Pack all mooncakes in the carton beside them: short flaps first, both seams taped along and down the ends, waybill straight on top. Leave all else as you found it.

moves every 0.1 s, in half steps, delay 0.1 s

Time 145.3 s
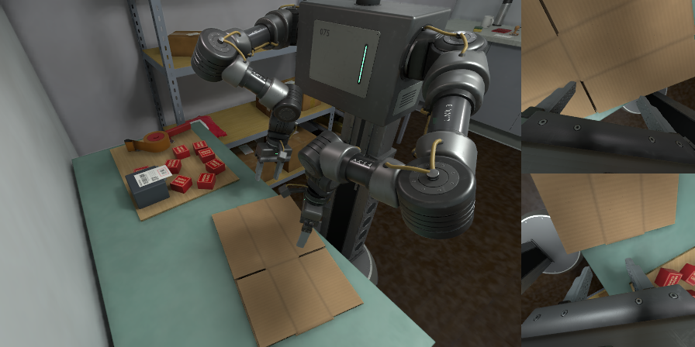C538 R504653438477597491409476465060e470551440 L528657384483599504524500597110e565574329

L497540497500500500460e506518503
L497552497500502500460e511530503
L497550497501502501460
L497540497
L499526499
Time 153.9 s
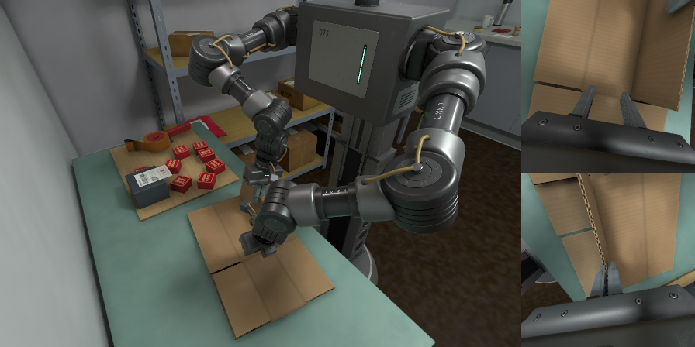C538 R495656412478597489412475460003e466555444 L496661372482591538591500541046e561574331

R504462496501506499500 L526396449498524521500
R500446494501508499500 L507402455496532528500
R499434487501514499500e516424488 L495406459494538532500
R499428482501524499500e523414484 L490408460494540535500e546448479
R502428476501534499500e523426487 L490410460493540537500e540450482
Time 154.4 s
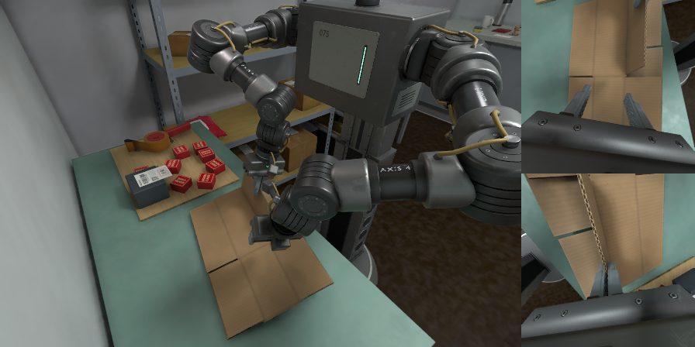C538 R495644410477597491409475467003e467546442 L500636360472587540596522518060e577557321

R503430473500542500500e526436487 L490408460494540538500e543450485
R501446475500548500500e536442483 L490410463494542538500
R500456476500552500500e535454484 L490410463494542538500
R499468479499554499500e533462486 L489420467493540537500
R501474480499556499500e529474487 L487434477494536535500
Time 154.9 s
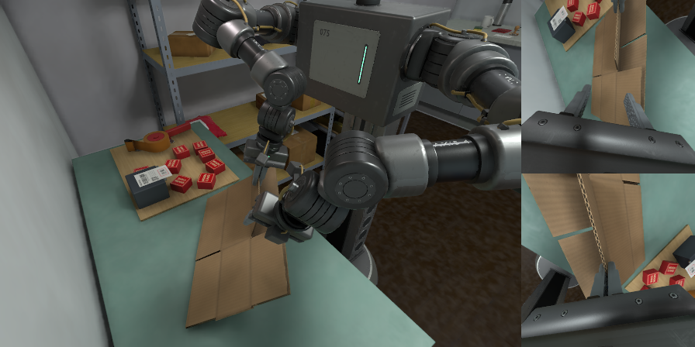C538 R496630404476597502403476505003e475530438 L498613350461579547584552483060e587546318

R498478483499558499500 L486456491496532531500
R498482486499558501500e517496489 L486478505496530525500
R496488490499556501500e520490489 L482502519496526522500
R496492493499554501500e516496491 L479520530496522520500
R497494494497552500500e504504496 L480536537498520518500
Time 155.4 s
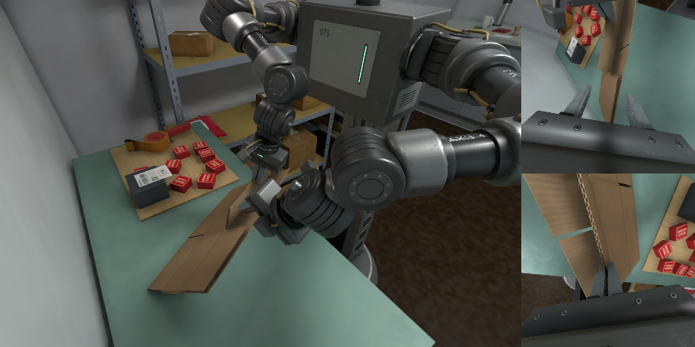C538 R495625401479597513417476550003e481526436 L494606350456571555562568461060e588543317

R499494496497548500500e504502496 L480542543496518517500
R497496497499542501500e510492496 L480548546498516515500
R497498497500538500500 L478548547496516517500
R499500499500524500500 L478548544496518517500
L480544543498516515500
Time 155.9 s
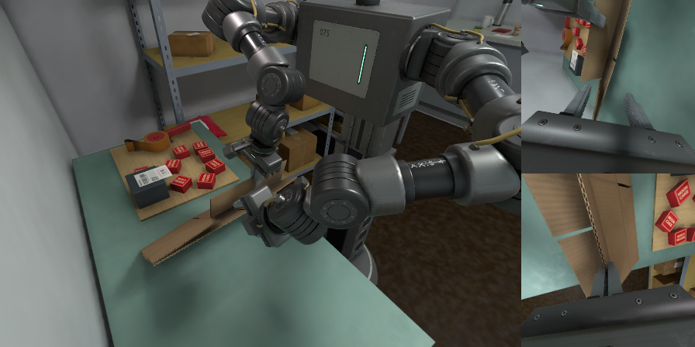C538 R495624400486597519442476578003e483526435 L489617361456566560545575451060e582551319

L486530529498510510500
hold
hold
hold
hold
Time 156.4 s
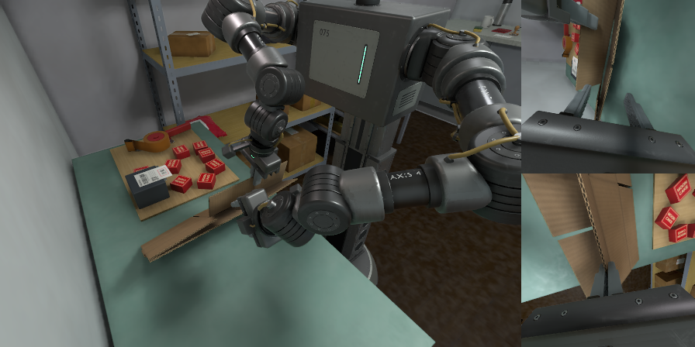C538 R495624400486597519444476579003e482526435 L486622365456565562537576447060e579556320

hold
R501498501
hold
hold
R501500501
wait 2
L489516515
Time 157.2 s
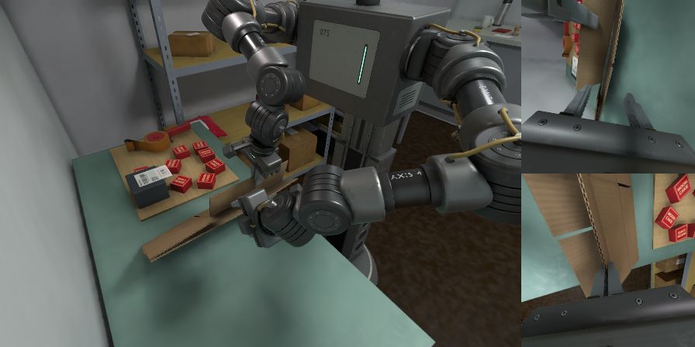C538 R495624400486597519443476579003e482526435 L486622365456565562538576447060e579556320

L479530530
L471542543
L471540540500500500460
L476534536500500500460
L482526528500500500460
